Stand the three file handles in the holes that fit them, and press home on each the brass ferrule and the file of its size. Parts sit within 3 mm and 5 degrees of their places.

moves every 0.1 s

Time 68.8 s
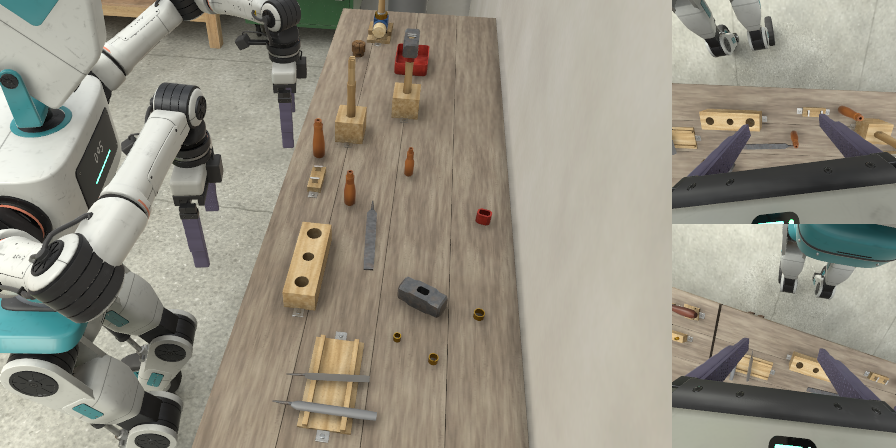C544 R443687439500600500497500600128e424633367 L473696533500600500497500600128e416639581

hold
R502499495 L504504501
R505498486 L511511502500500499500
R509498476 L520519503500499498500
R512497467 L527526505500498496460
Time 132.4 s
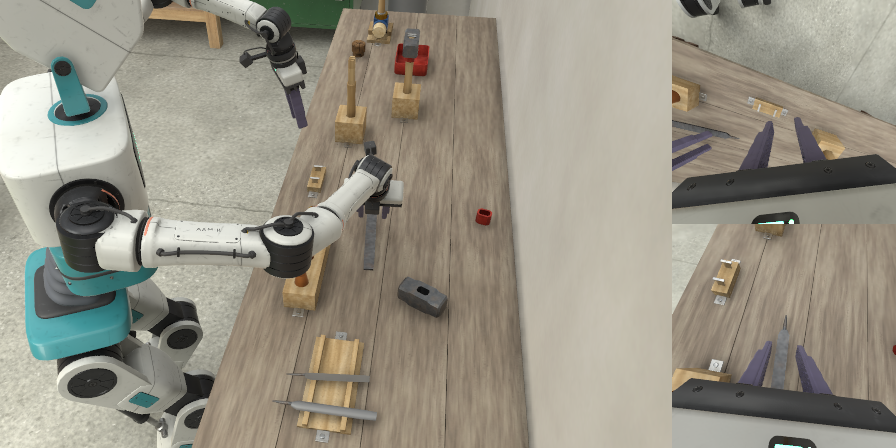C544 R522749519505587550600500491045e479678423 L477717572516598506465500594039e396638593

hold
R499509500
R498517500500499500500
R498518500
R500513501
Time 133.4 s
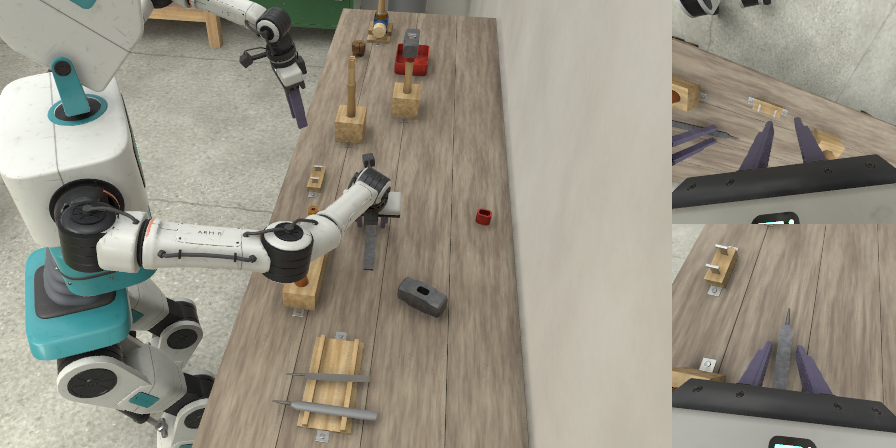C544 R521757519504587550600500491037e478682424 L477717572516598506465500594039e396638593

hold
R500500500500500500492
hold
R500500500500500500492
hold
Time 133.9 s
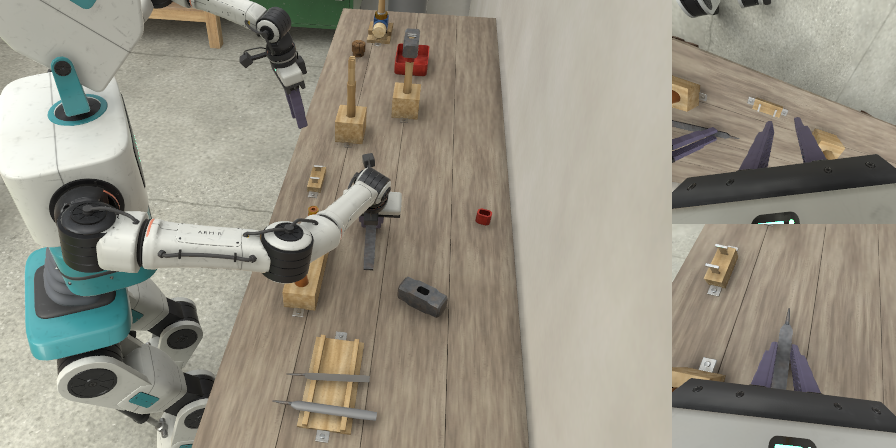C544 R521757519504587550600500491024e478682424 L477717572516598506465500594039e396638593

R500500500500500500492
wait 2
R500488500
R499475499499498500500
R495465497493492500500 L500500500
R490463494487486500500
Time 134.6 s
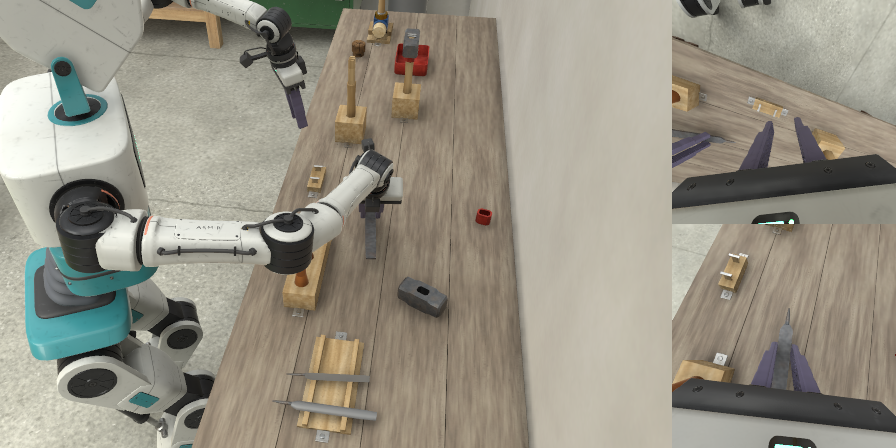C544 R520746518501590544600500500024e479677424 L477717572516598506465500594039e396638593

R486468491482482499500
R484475489479479498500
R484479488478477496500
R484481488478477494500
R484482487479478492500
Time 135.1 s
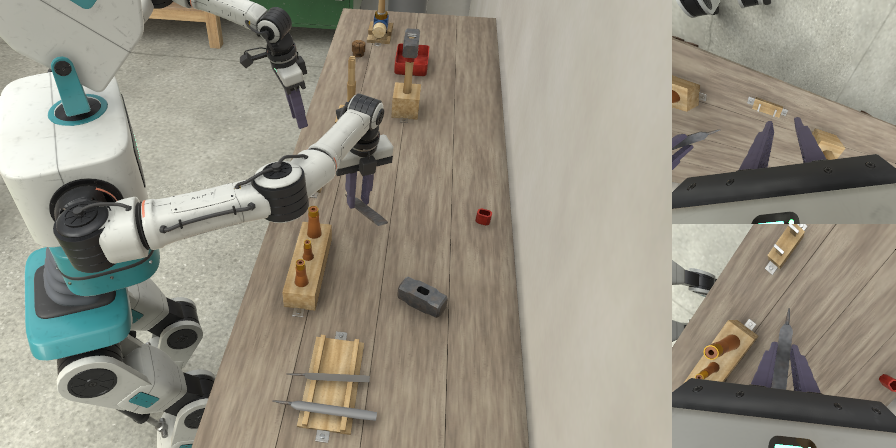C544 R511733512498600506592500539024e477664441 L477717572516598506465500594039e396638593

R485481487480478490500e492476521
R486480488481478489500e491474515
R486481489481478487500
R486481490483478486500
R486480491485478485500
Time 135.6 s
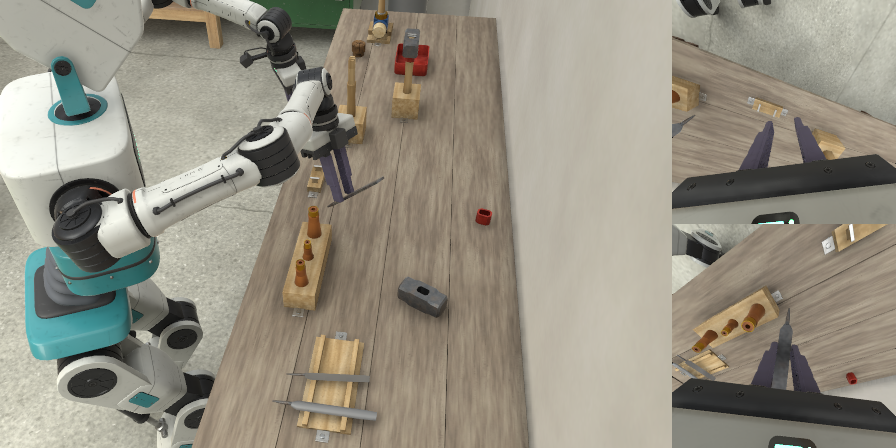C544 R504723506527593477567499574024e472650448 L477717572516598506465500594039e396638593

R487480491486478483500
R487480492487478482500
R487480494489478482500
R487479495491478481500
R486479495493479480500
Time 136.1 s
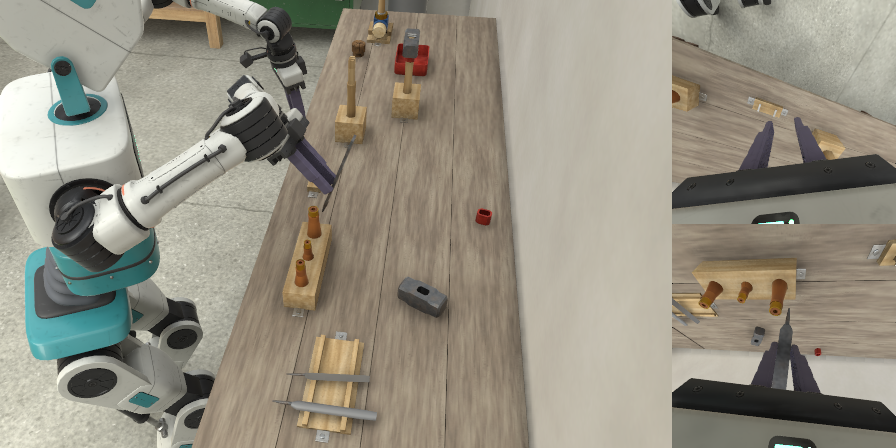C544 R497712502568570480529499596024e467637448 L477717572516598506465500594039e396638593

R484478496494479480500
R481478496496482482500
R480480495498486486500
R483488495499492492500
R488497496499497496500
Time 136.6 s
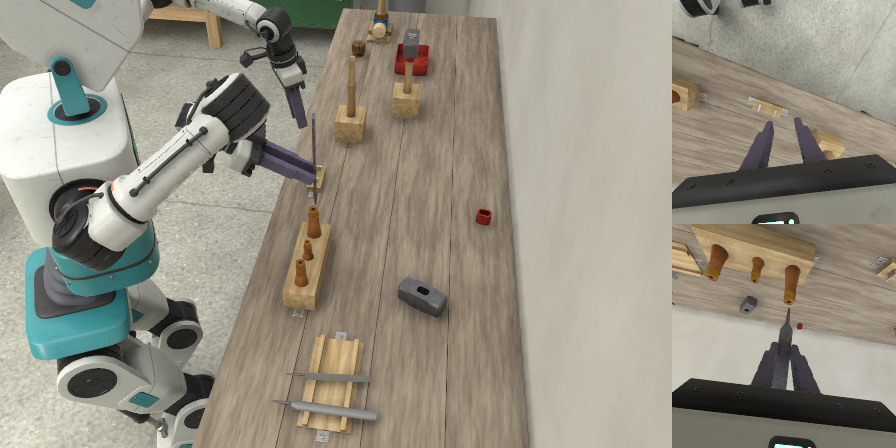C544 R487703499587549498502499600024e462627448 L477717572516598506465500594039e396638593

R494500498
hold
hold
hold
R500503500
R499506500
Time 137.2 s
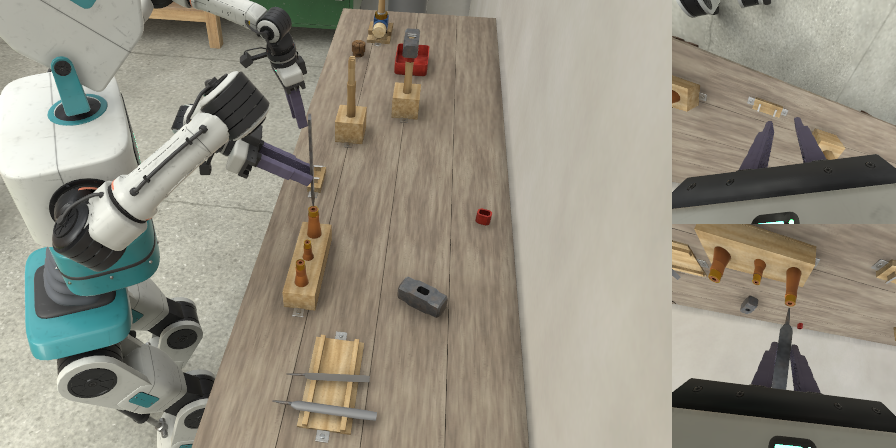C544 R486703499587549498502500600024e461627449 L477717572516598506465500594039e396638593

R499508500
R500507500
R500507500
R499507501
hold
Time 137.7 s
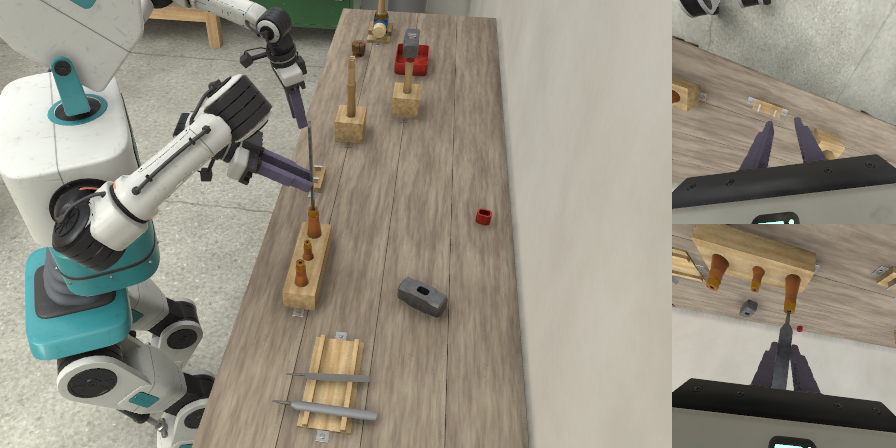C544 R486708499587549498502500600024e462629451 L477717572516598506465500594039e396638593

R500501500
hold
hold
R500505500
R500512500
R500515500
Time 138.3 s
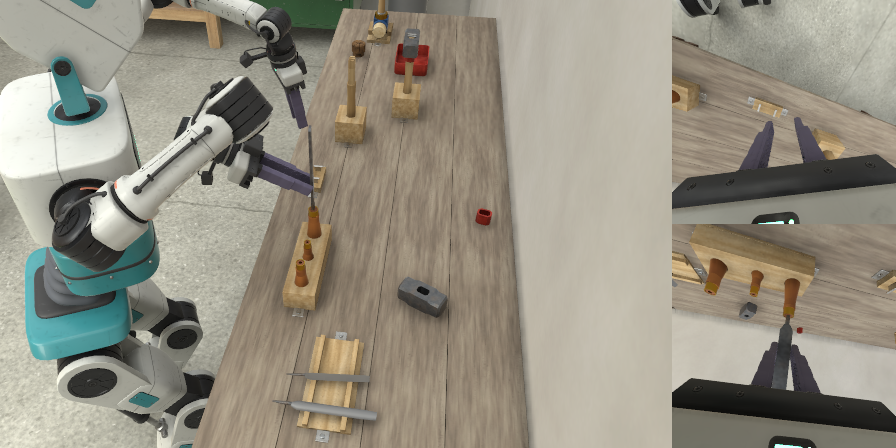C544 R486711499587549498503500600024e462631453 L477717572516598506465500594039e396638593

R499514500
R499513500
R499515500
R499519500
R499521499
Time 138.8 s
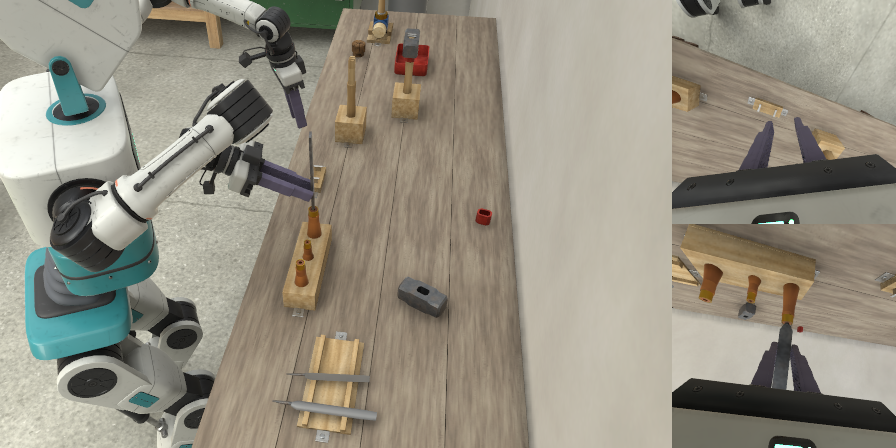C544 R486714499590544498503499600025e462635457 L476717572517598506465500594039e396637593

R498521499
R498515499
R499507499
R499499499
R499494499
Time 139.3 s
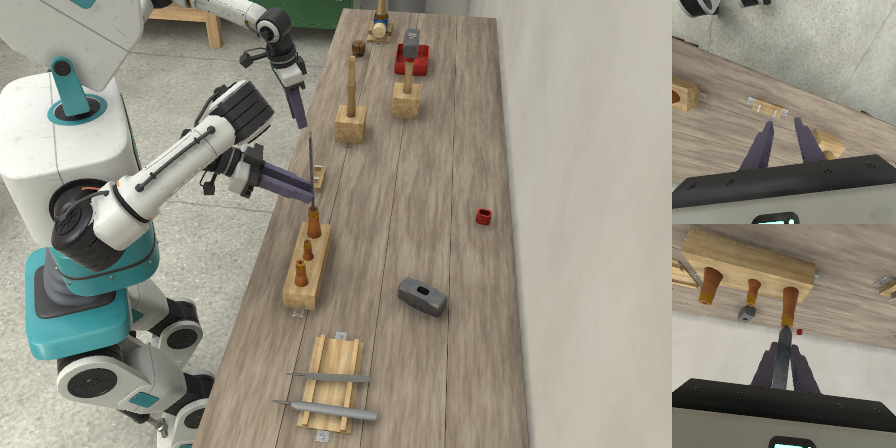C544 R486715499588547498502500600024e462635456 L477717572516598506465500594039e396638593

R499490499
R499491500
hold
hold
hold
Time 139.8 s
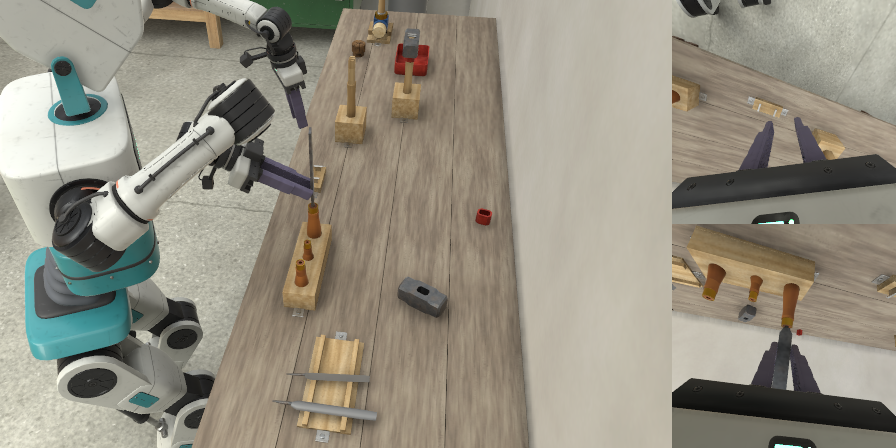C544 R486713499587549498502500600024e462632453 L477717572516598506465500594039e396638593

R500505500
R500510500500500500514
R500507500
R499502500
hold
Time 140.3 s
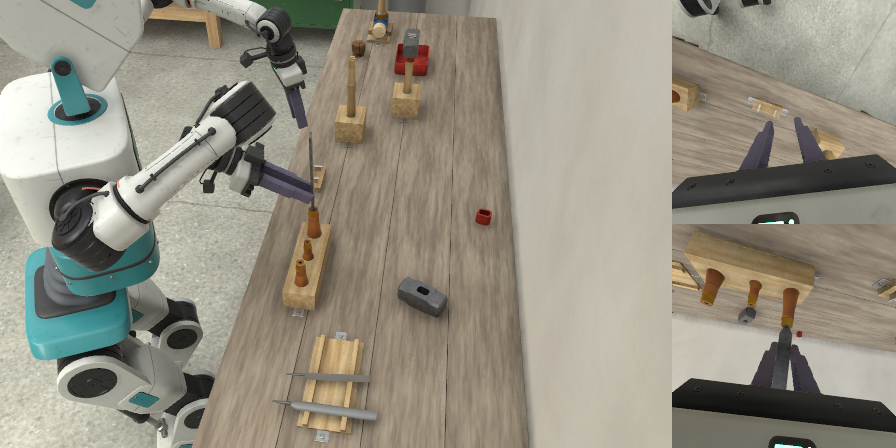C544 R486715499587549498502500600033e463634455 L477717572516598506465500594039e396638593

hold
hold
R498499500
R490494500
R482489496500500501500
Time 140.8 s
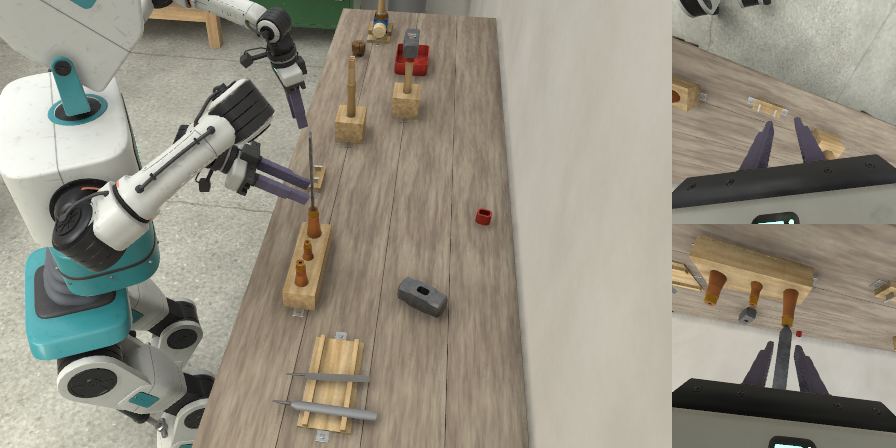C544 R483714499587549498502500600038e462634455 L477717572516598506465500594039e396638593

R484490478500500504500e498484485
R492494459500501508500e506480463
R501502447500502515500e516485435
R506511442501503522500e519495410
R508517442501503526500e513506397
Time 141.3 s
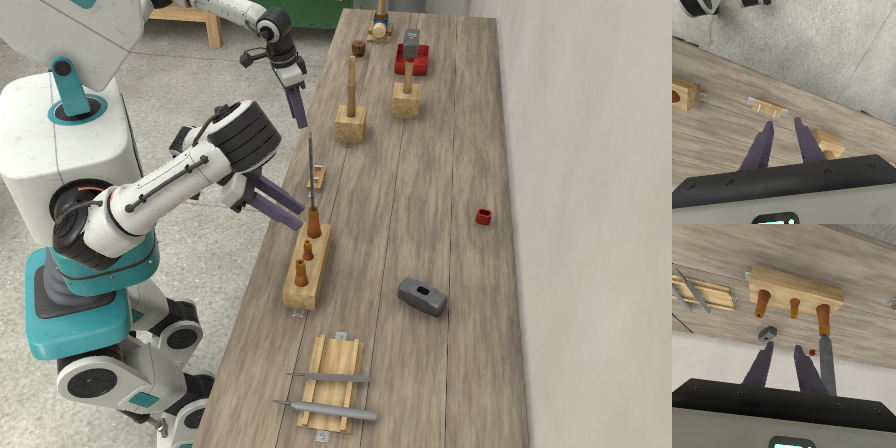C544 R482715474571571497505500600038e467626428 L477717572516598506465500594039e396638593

R506520444501503527500e503517395
R505522445502503527500e490527401
R505524446502503527500e481535410
R505525447502502527500e475541424
R504525447502502527500e474543441
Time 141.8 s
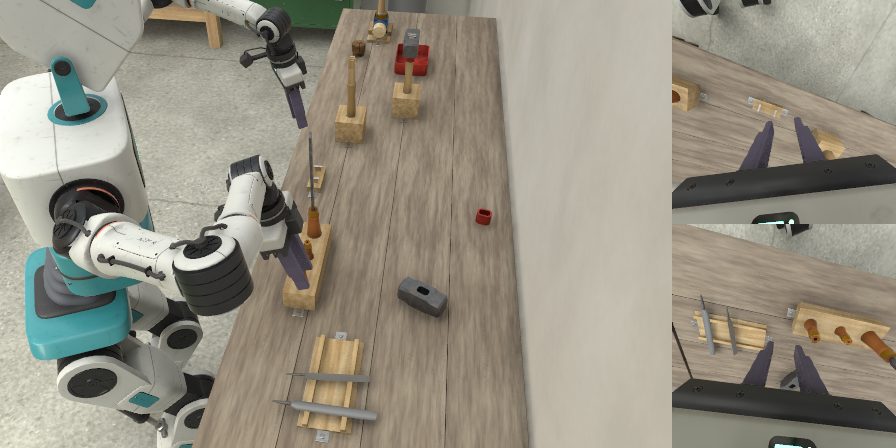C544 R484727445526597498509499600038e461642376 L477717572516598506465500594039e396638593

R504524447502503527500e476543455
R504523447502503527500
R504522447503502527500
R504520447503502526500
R505518446503502526500
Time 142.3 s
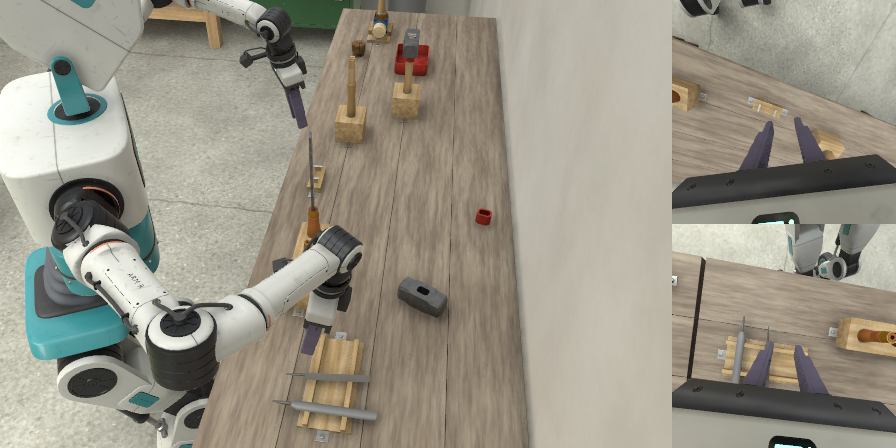C544 R487739415474596505515499599038e451659360 L477717572516598506465500594039e396637593

R506516447503501524500
R506514452502501518500
R506512459500500511500
R506508470499500505500
R505505481499500502500
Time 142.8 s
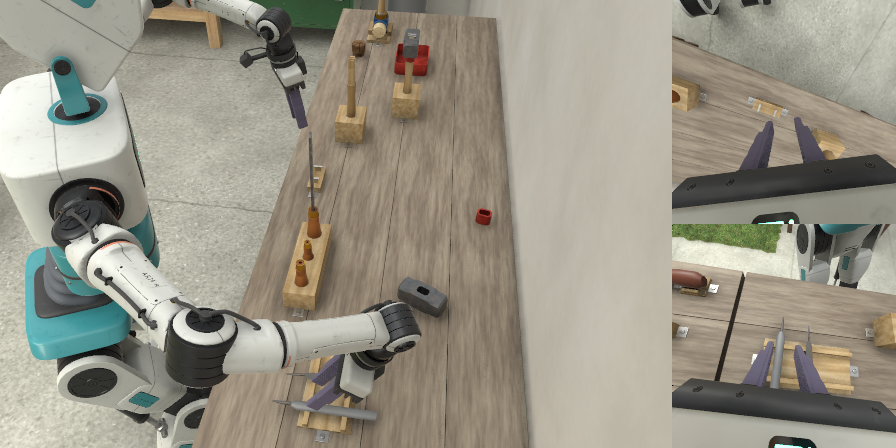C544 R490745394451586509517500599038e456663364 L477717572516598506465500594039e396637593

R503503491
R501501497
hold
hold
R501509500500499499500
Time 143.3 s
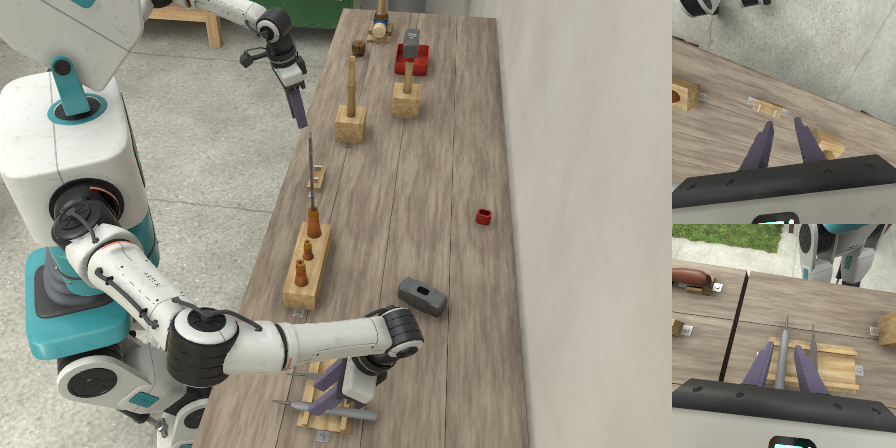C544 R490746392451587508517500599038e456663364 L477717572516598506465500594039e396637593

R501518500
R501519500500499500500e503511502
R501516501500499500492
R500510500
R500504500
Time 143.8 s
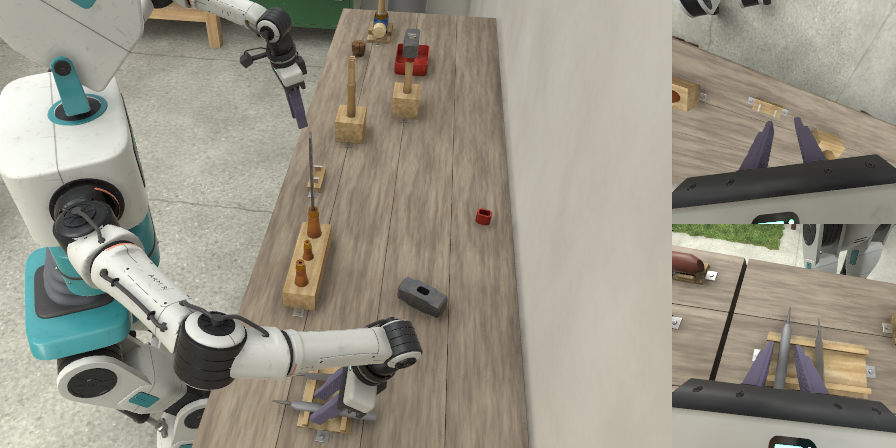C544 R491754392451587508515500599038e458667366 L477717572516598506465500594039e396638593

R500501500
hold
R500500500500500500492
hold
R500500500500500500492
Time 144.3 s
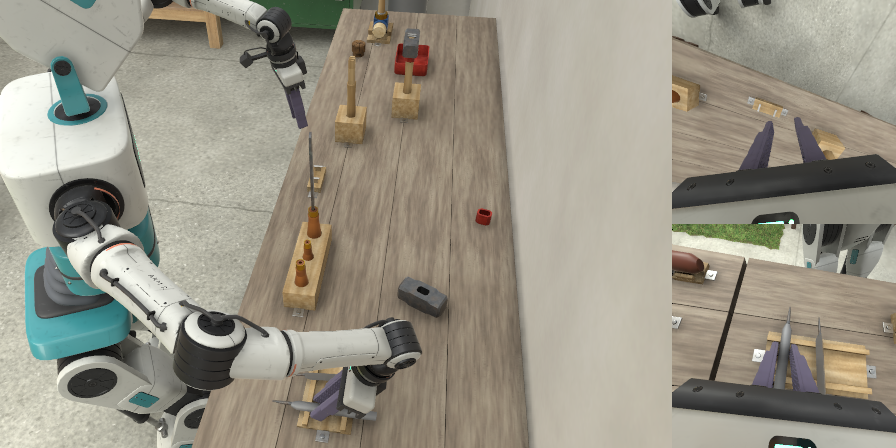C544 R491754392451587508515500599018e458667365 L477717572516598506465500594039e396638593

hold
R500500500500500500492
hold
R500500500500500500492
R500498501
R500488502
R499477506500500499500
R497470519499502494500
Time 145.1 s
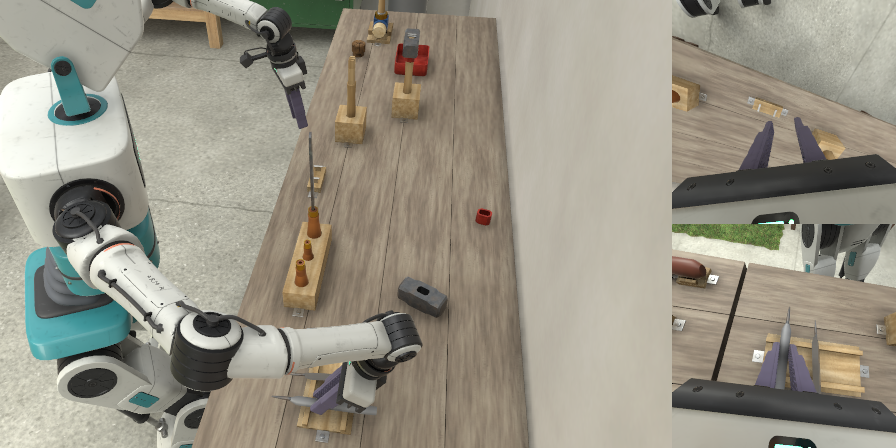C544 R490749394451587508515500599017e456666364 L477717572516598506465500594039e396638593

R495469532497504487500
R496472538496505480500
R497476539495506475500
R497478539494507473500
R497478539493508472500
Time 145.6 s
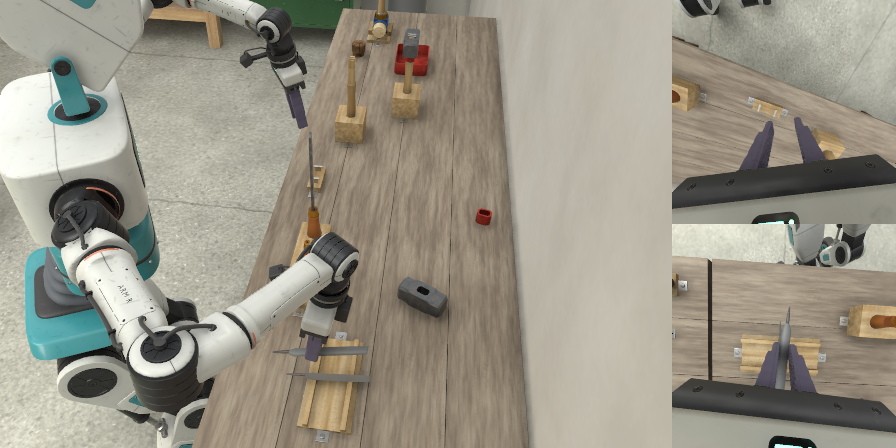C544 R488735413490600501525501597017e446664356 L477717572516598506465500594039e396638593

R497478539492508473500
R497478538491507474500e524480520
R497477537490507473500e536471535
R496476537490508473500e545466554
R496476535490507475500e547470571
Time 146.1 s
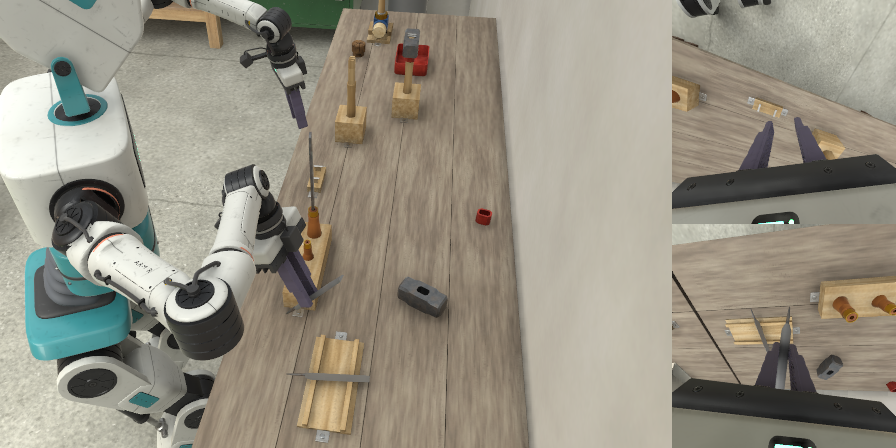C544 R487722434541589482539501592017e461651372 L477717572516598506465500594039e396638593

R496477534489507476500e544475585
R496478533489507478500
R495479532490506479500
R494479532490505481500e501477590
R492479534492504485500e485469583
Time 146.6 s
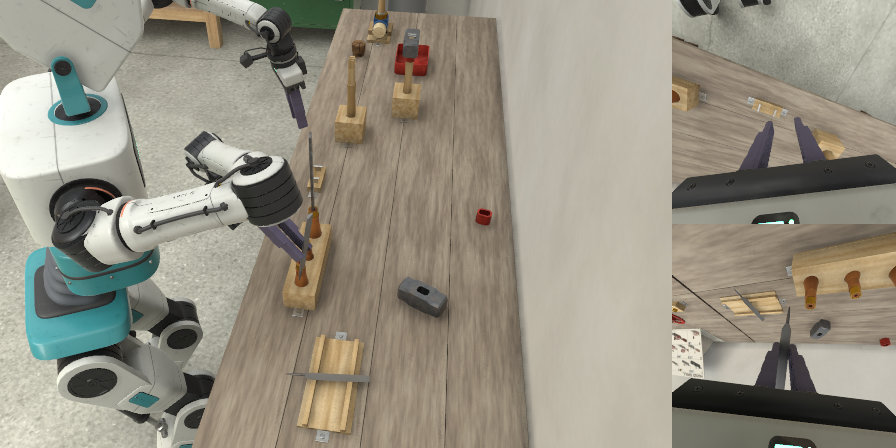C544 R484710452569560460550501587017e474639421 L477717572516598506465500594039e396638593

R492483532494503489500e480474565
R494493522497501495500e485486539
R497501512e491494519
R499502505
R500501502500500500500
